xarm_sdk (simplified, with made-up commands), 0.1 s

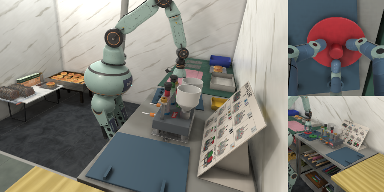R 412 126 37, 0 0 -100, 54 84 0, 38, tips 0 -27 147, 23 14 147, -23 14 147. Base. Camera 605 -1171 543, -29 86 -41, 94 34 5
arm.set_servo_cartesian([412.3, 125.7, 37.4, -179.9, 0.2, 147.3])
arm.set_gripper_position(228)
arm.move_thumb(0.0, -26.9, 146.7)
arm.move_index(23.5, 13.5, 146.8)
arm.move_middle(-23.5, 13.6, 146.7)
base.move(0.0, 0.0, 0.0)

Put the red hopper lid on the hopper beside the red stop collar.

arm.set_servo_cartesian([412.3, 125.7, 37.5, -179.9, 0.3, 147.2])
arm.set_gripper_position(189)
arm.move_thumb(0.0, -20.9, 146.7)
arm.move_index(18.5, 10.5, 146.8)
arm.move_middle(-18.5, 10.6, 146.7)
base.move(-0.1, 0.0, 0.0)
